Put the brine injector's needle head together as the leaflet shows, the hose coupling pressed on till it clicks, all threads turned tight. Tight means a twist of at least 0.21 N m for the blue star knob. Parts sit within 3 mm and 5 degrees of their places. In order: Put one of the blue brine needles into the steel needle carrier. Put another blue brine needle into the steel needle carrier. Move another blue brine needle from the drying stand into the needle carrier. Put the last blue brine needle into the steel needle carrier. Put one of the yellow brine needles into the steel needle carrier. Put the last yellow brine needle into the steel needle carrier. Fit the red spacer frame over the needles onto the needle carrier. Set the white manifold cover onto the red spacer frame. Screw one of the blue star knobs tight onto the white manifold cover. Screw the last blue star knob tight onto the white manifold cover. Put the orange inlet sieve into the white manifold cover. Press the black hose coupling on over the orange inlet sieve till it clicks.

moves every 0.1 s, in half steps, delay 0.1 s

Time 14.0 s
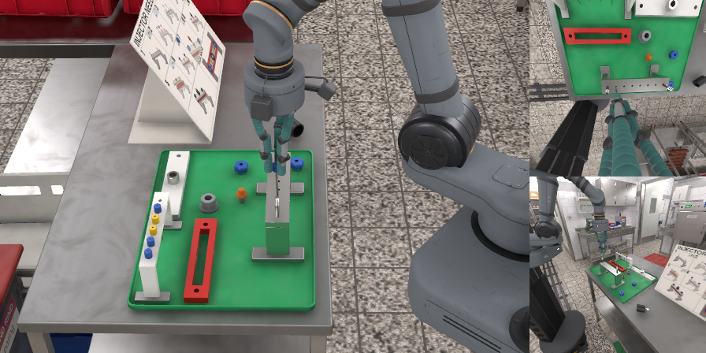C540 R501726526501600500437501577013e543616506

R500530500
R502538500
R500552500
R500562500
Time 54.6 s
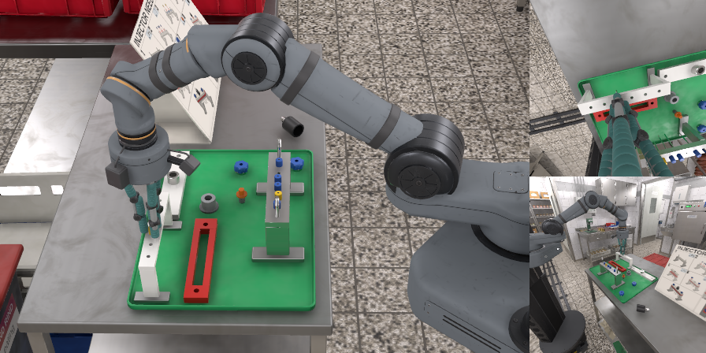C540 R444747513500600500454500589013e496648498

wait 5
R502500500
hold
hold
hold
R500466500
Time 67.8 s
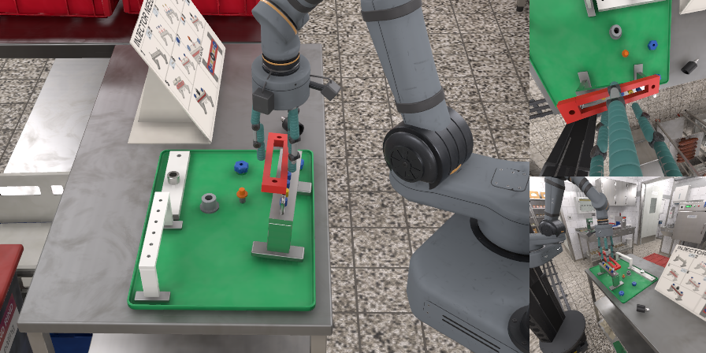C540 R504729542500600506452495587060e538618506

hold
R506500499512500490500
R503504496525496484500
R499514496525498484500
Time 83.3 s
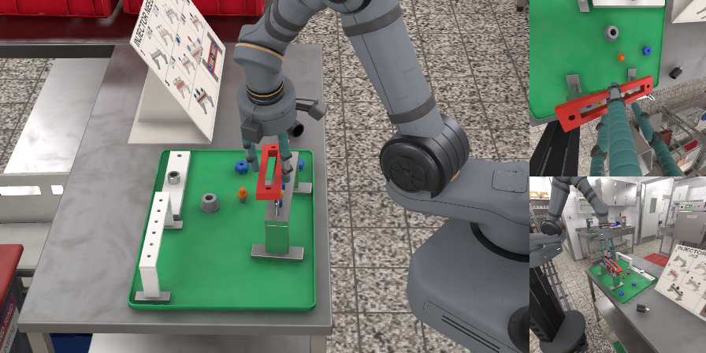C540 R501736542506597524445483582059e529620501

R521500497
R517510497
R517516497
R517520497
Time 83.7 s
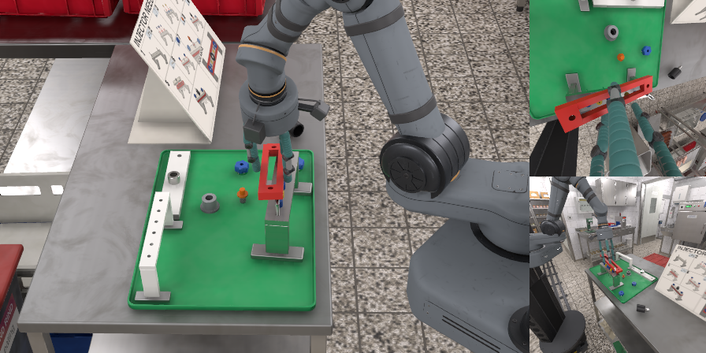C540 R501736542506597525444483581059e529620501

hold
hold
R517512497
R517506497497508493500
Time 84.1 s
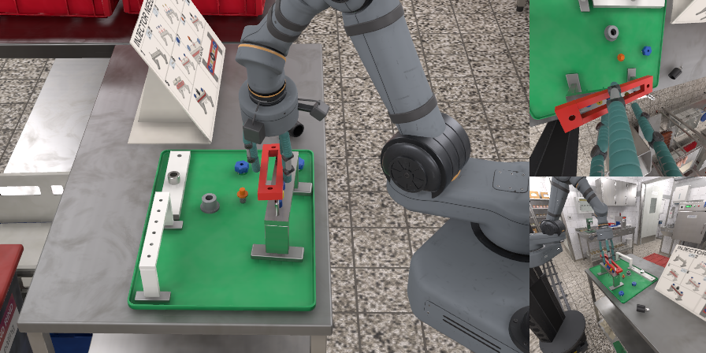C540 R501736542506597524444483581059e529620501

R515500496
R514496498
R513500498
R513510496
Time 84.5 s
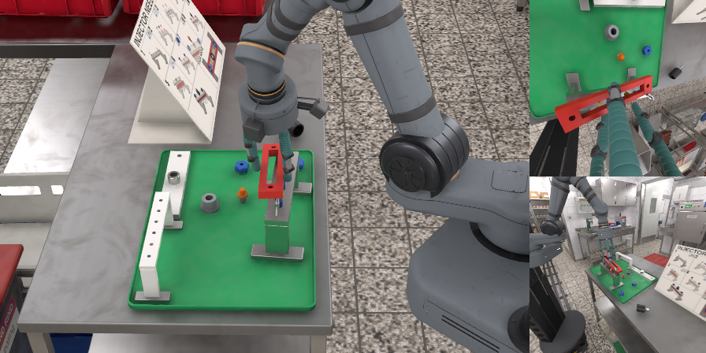C540 R501735542506597523444484581059e530620502

R513516496
R513518498
R513518498
hold
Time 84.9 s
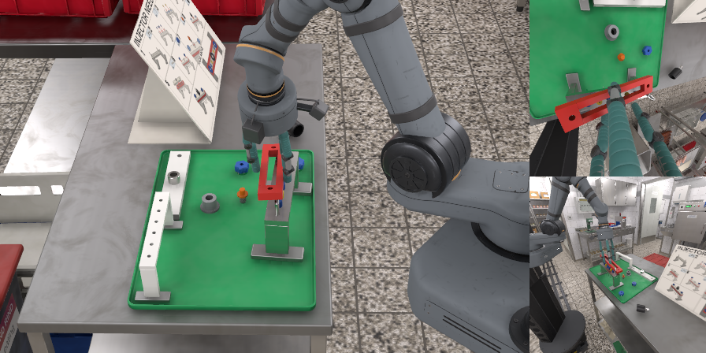C540 R501736542506597524444484581059e529620502

hold
R514512498
R514506498499510496500e493506495
R514500498499512496500
R515496496
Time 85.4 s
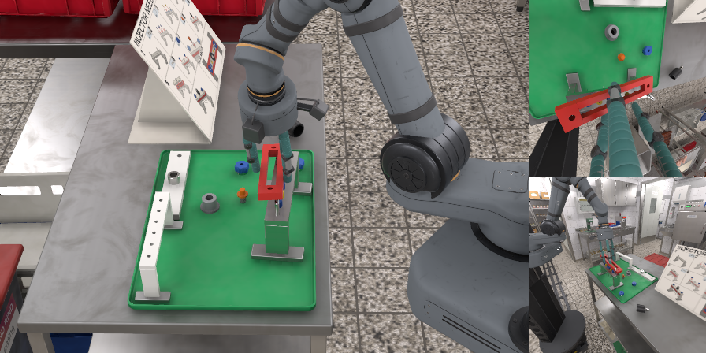C540 R501736542506597524445484582059e529621501

R515500496
R515508496
R515516496
R515518496
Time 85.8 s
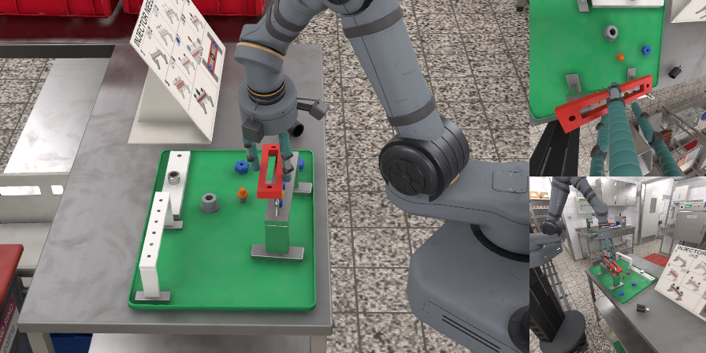C540 R501736542506597524445483582059e528621501

R515518496
hold
hold
R515512496
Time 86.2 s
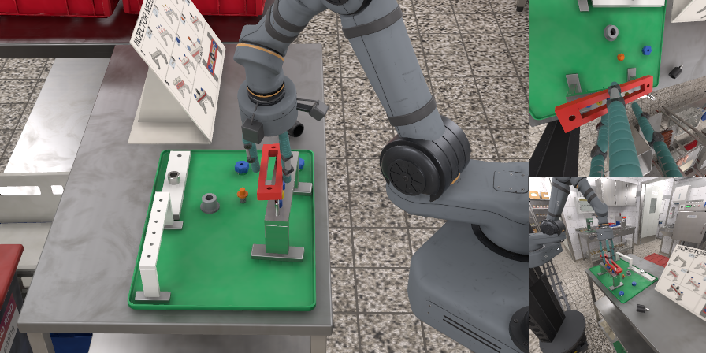C540 R501736542506597524445484582059e528621501

R513506496
R513500496
R511496494497508495500
R511500494
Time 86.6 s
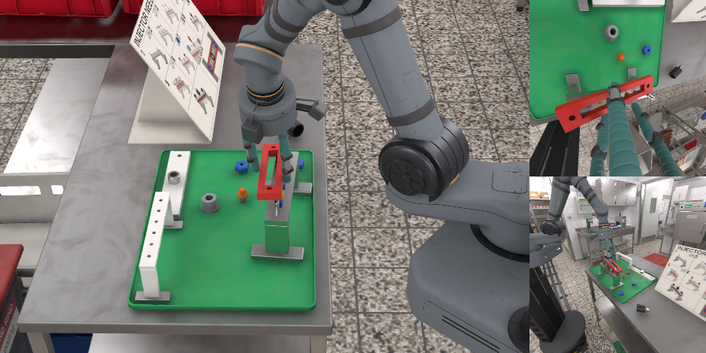C540 R501736542507597524445484582059e529620500

R511508496
R513516496
R513518498
hold
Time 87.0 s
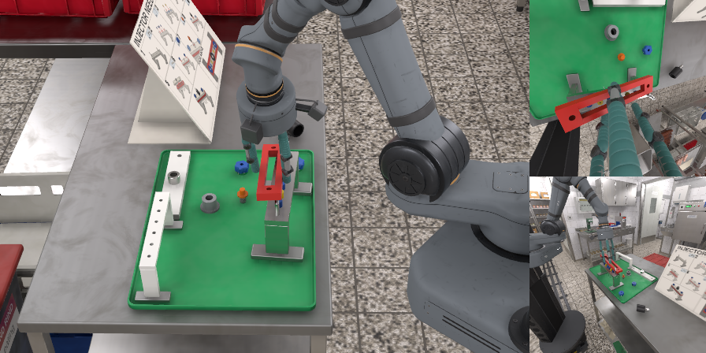C540 R501736542507597523445484582059e528621501

hold
R514512498
R516506501
R518500501
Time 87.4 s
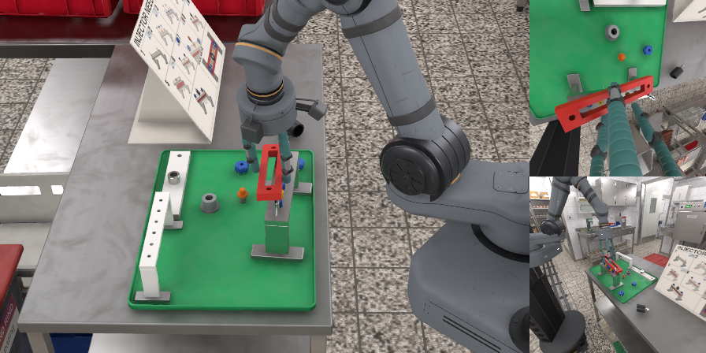C540 R501736542507597523445484582059e529621501

R518496503
R518500503
R516510501
R516518501
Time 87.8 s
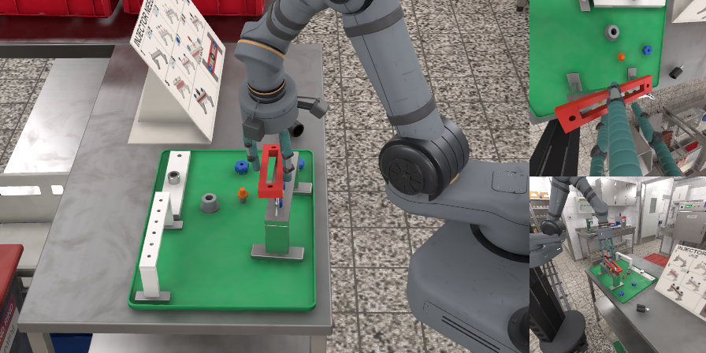C540 R501735542506597523445484582059e529620501

R516518501
R516518501
hold
hold
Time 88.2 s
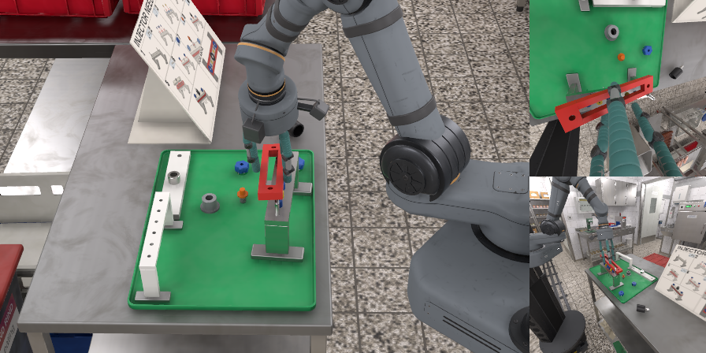C540 R501736542506597523445484582059e529621501

R514512500
R514506500
R512500500
R510496500
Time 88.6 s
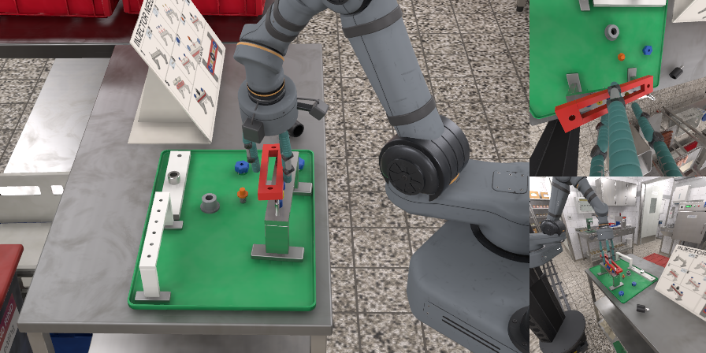C540 R501736542507597523445484582059e529621501

R510500500
R512508500
R513514498
R513518498
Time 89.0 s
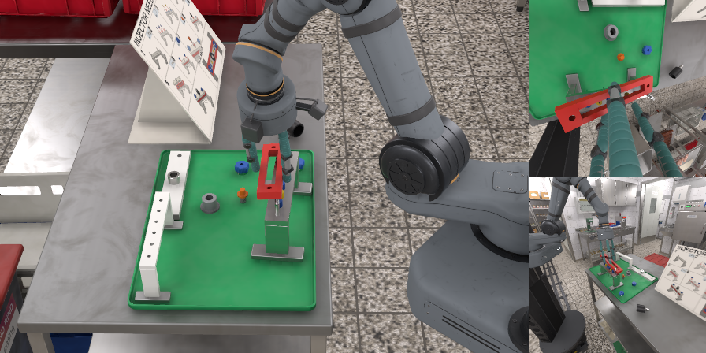C540 R501736542507597523445484582059e528621501

hold
hold
R513512498
R515506496
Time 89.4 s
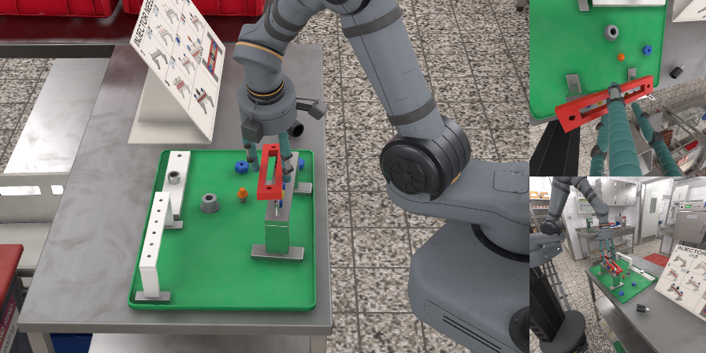C540 R501736542507597523445484582059e528621502

R517500495
R517494493
R517500493
R515510492
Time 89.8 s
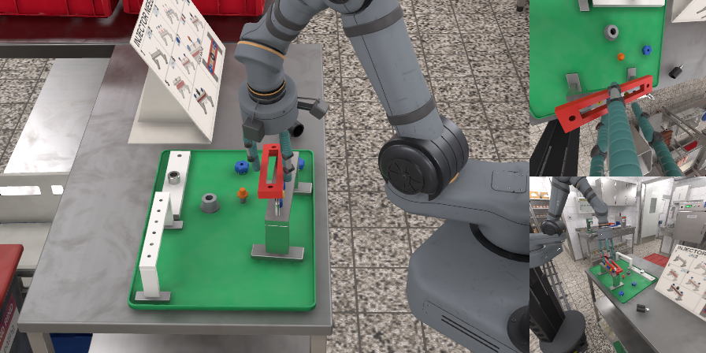C540 R501735542506597523445484582059e530620501

R515516494
R515518496
hold
hold
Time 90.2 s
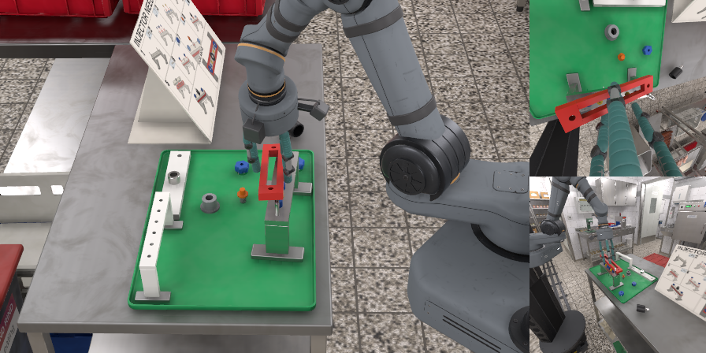C540 R501736542506597523445484582059e529620501

R511514496499508496500
R507508497501506496500
R502502498500504498500
R498498500
R492492501500502500500
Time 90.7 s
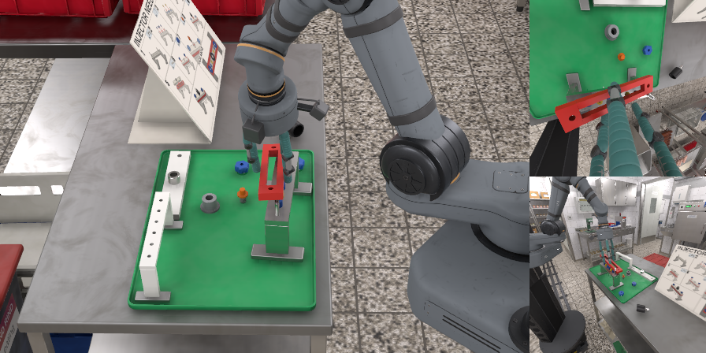C540 R501736542507597524445484582059e529621501

R482488499500498500500
R470488497
R462492496500500500504
R457494493502500502500
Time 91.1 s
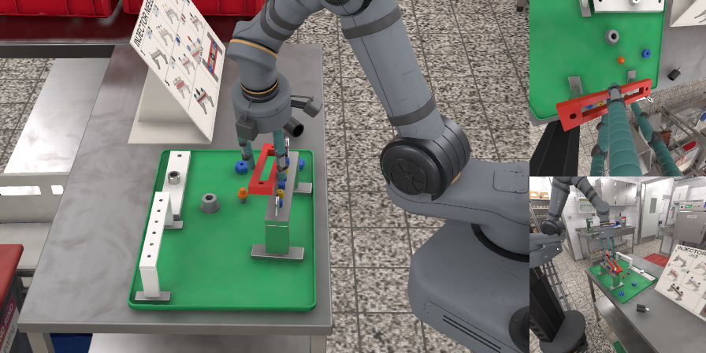C540 R496734541507597524445484582056e526621500

R456496484504500503500
R456498472506500501500
R456502460510498502500
R455508452512498502500
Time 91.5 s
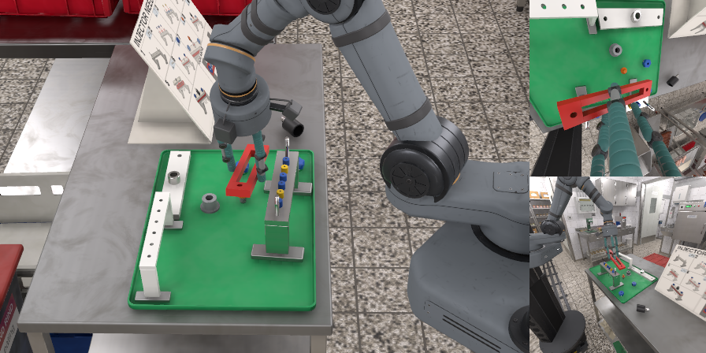C540 R487733537506596526445481581055e521623495

R458510448512500502500
R460510449512500502500
R462512449510498502500
R464520451510498502500
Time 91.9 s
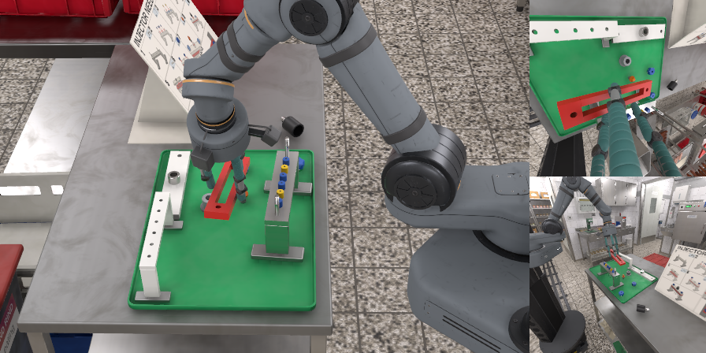C540 R478735526505593535445473579055e514626485

R465530455510498502500
R472542465508500501500
R480554474506500501500
R488560486
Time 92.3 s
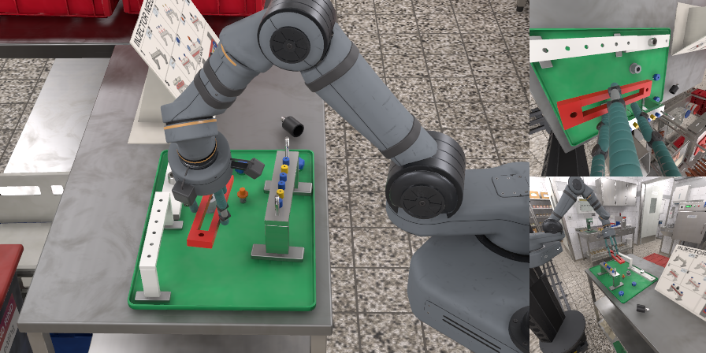C540 R471743517504591541445468577055e505632479

R495564495
R500564500
R500558500
R500534500
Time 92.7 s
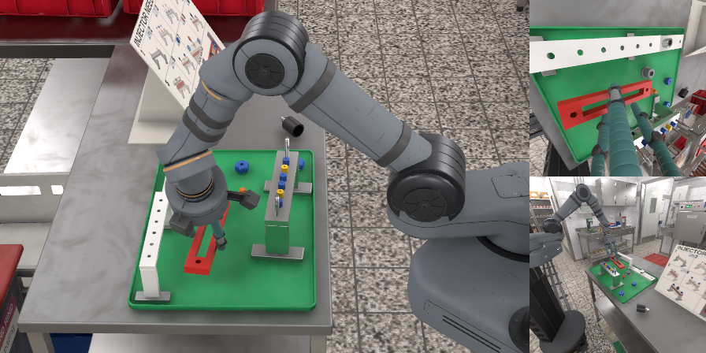C540 R470757516504591542444467576055e498641480

R500510498
hold
hold
R500508500
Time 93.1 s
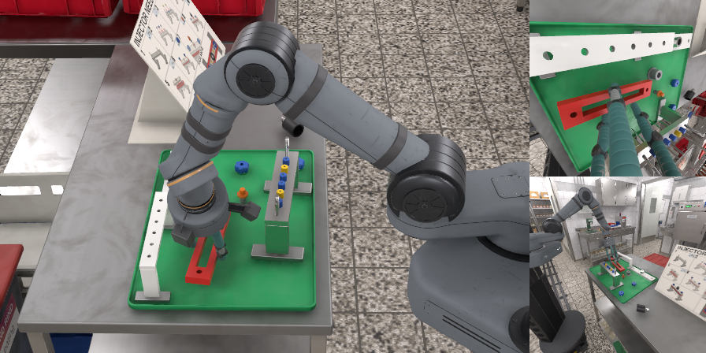C540 R470760516504591542444467576055e497642480

R500518502
R500520502
R500518500
R500518498
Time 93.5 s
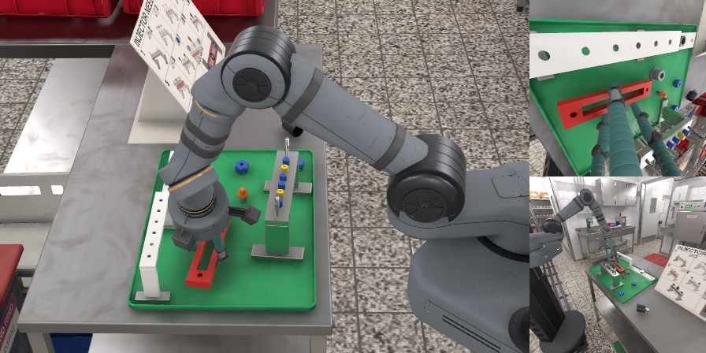C540 R470763516504591542444467576055e495645480

R500518500500500500523
R500512500
hold
R500500500
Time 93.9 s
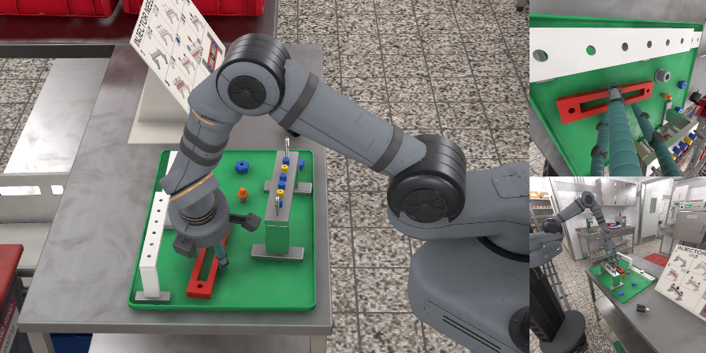C540 R470766516504591542444467576064e494647480

hold
hold
hold
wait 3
R500480500497502504500
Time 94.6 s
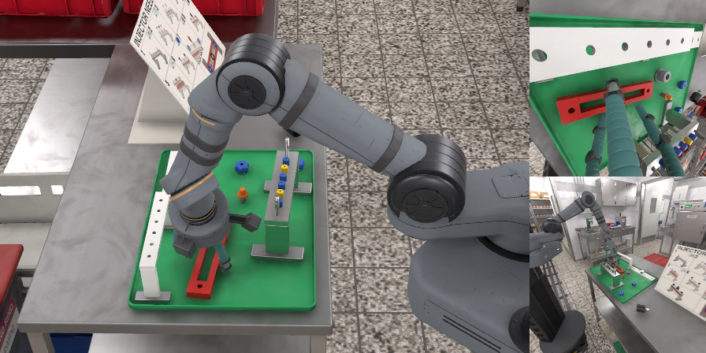C540 R470766516504591542444467576078e494647480

R500462500491506505500
R503470505479510505500
R505488507466516506500
R503498509462518508500
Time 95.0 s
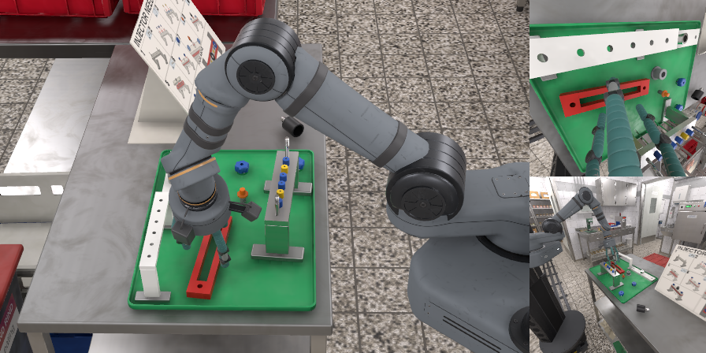C540 R471761516503595532450474582079e500640487

R503500509462520508500
R503500505464518508500
R502500502468514507500
R500500502479508503500
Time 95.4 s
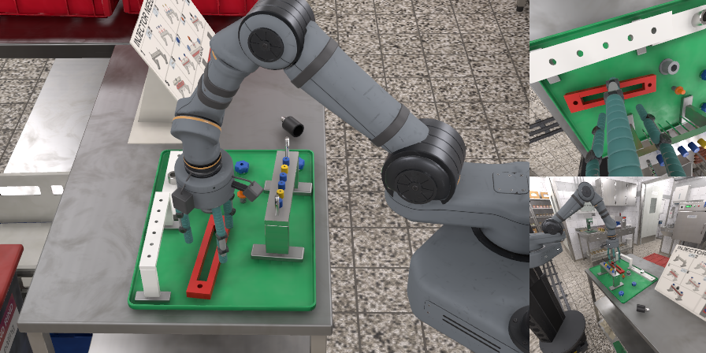C540 R472760518501600507463494593079e504639502

R498502502492504501500
hold
R500500498
hold
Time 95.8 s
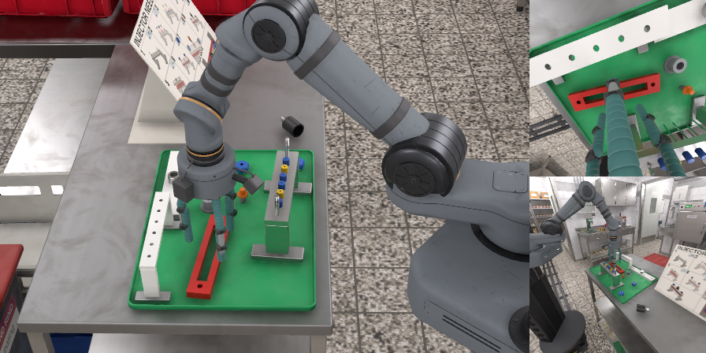C540 R471761518500600501465500594079e504639504

hold
R500516500
R500532498
R500544498
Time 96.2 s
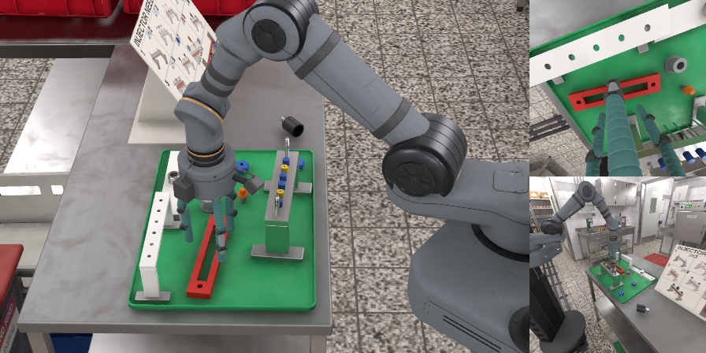C540 R471763518500600501465500594079e503642504

R498546500
R500530500
hold
hold
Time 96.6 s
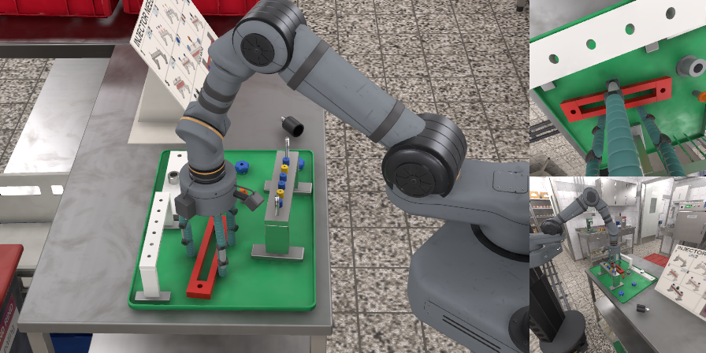C540 R471770518500600501465500594079e500646505

R500500500500500502475
hold
hold
hold
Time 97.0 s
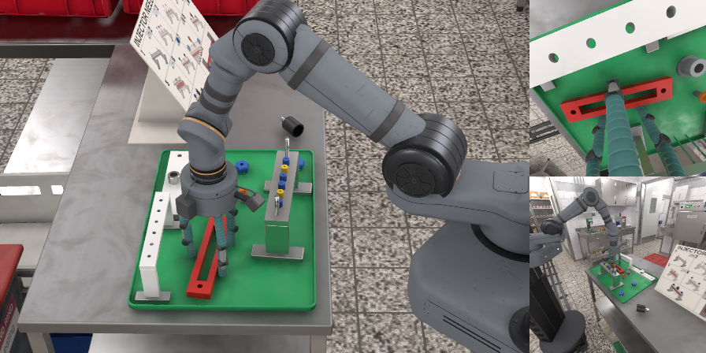C540 R472770517500600500466500594072e500646505

hold
hold
hold
hold
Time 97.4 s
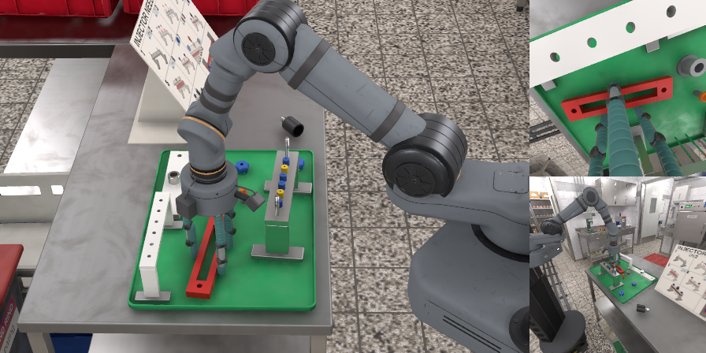C540 R472770517500600500465500594063e500646505

hold
hold
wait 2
R501466504
R507430507
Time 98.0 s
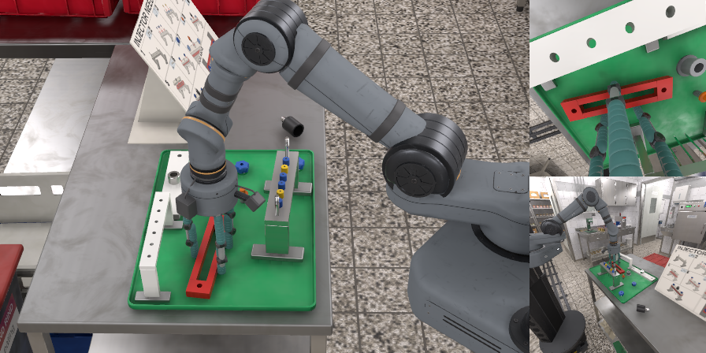C540 R472769518500600500466500594062e501644505

R524410516
R538408529500498498500
R549414543
R555426548498498498500
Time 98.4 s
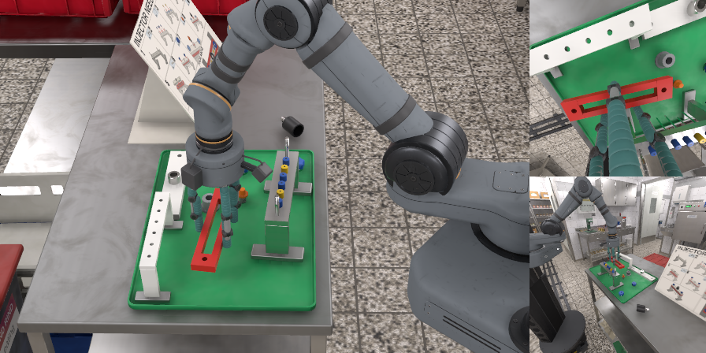C540 R477750522499600501465499594062e514630505

R548448541
R537466531500498498500
R530474525
R534472528500498498500
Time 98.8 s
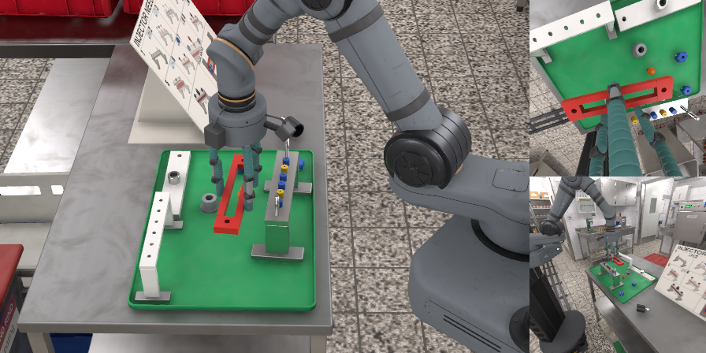C540 R486740531500600500463500593062e523625508

R549460543e543480507
R562452553500498500500
R555464544500498500500
R539482531
